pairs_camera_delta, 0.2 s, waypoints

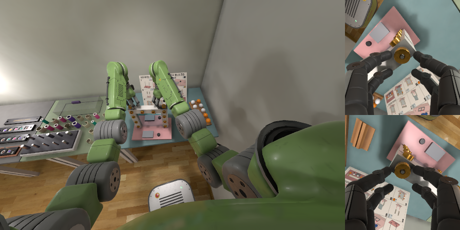R -68 -75 768, 0 57 82, -80 49 -34, 36, tips 18 -26 147, 18 26 147, -18 26 147, -18 -26 147. L -267 -70 766, 1 58 82, -75 -54 39, 36, tips 19 26 147, 18 -26 146, -18 -26 146, -18 25 147. Base. Camera 1666, 0 -57 -82

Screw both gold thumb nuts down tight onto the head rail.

R: position x=-6 y=+6 z=-4 rotation rx=+0.2 ry=-17.1 rz=-24.5 grip=+1 thumb thumb_x=+0 thumb_y=+0 thumb_z=+0 index index_x=+0 index_y=+0 index_z=+0 middle middle_x=+0 middle_y=+0 middle_z=+0 ring ring_x=+0 ring_y=+0 ring_z=+0 | L: position x=-8 y=-3 z=+2 rotation rx=+0.0 ry=-17.1 rz=-24.5 grip=+1 thumb thumb_x=+0 thumb_y=+0 thumb_z=+0 index index_x=+0 index_y=-1 index_z=+0 middle middle_x=+0 middle_y=+0 middle_z=+0 ring ring_x=+0 ring_y=+0 ring_z=+0 | base forward=+0 left=+0 turn_left=+0.0
